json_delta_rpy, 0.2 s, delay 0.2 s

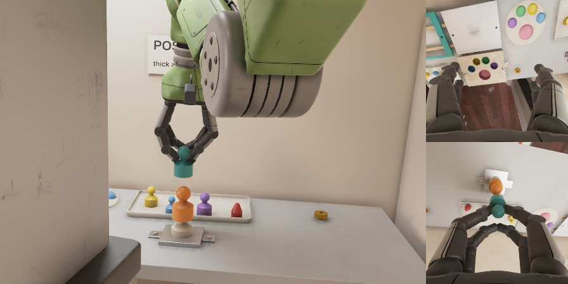R 430 -1 927, 11 8 -99, -34 94 4, 12, tips 18 -11 146, 18 17 146, -18 5 143, -18 -5 143. L 387 344 987, 0 0 -100, 0 -100 0, 126, tips 18 74 147, 18 -74 147, -18 -74 147, -18 74 147. Base. Camera -271 -229 1115, 94 24 -23, 26 -97 4

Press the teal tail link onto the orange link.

{"right": {"position": {"x": -0.5, "y": -0.6, "z": -4.2}, "grip": 0.00}, "left": {"position": {"x": 0.3, "y": 0.0, "z": -0.1}}}
